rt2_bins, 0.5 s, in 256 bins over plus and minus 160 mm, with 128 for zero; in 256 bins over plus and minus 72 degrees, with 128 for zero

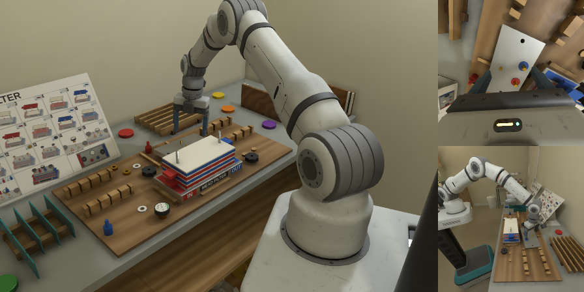R 558 -461 91, 4 9 -100, -99 -14 -6, 89. Base. Camera 55 580 703, 31 -81 -50, -93 -36 1

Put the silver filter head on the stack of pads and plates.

0 126 133 114 129 127 128 67 128 128 128
